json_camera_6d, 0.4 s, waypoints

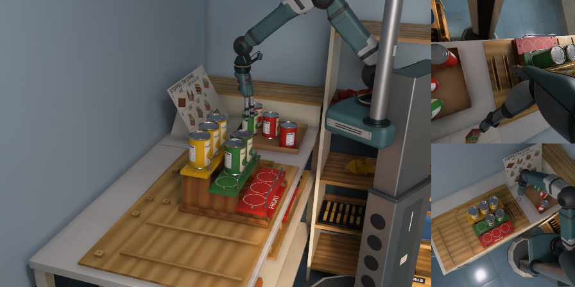R 108 -176 2127, -19 49 85, 24 86 -45, 96, tips 20 -13 123, 26 141 99, 4 145 110. Base. Camera 969, 1 -91 -41
{"arm": {"position": [0.108, -0.176, 2.127], "rotation": [0.953, -0.118, 0.280, 0.239, 0.862, -0.448], "gripper": 0.096, "thumb": [0.020, -0.013, 0.123], "index": [0.026, 0.141, 0.099], "middle": [0.004, 0.145, 0.110]}, "base": [0.000, 0.000, 0.000]}

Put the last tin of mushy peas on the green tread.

{"arm": {"position": [0.129, -0.200, 2.278], "rotation": [0.947, -0.119, 0.299, 0.247, 0.863, -0.441], "gripper": 0.096, "thumb": [0.020, -0.013, 0.123], "index": [0.026, 0.141, 0.100], "middle": [0.004, 0.145, 0.110]}, "base": [0.000, 0.000, 0.000]}
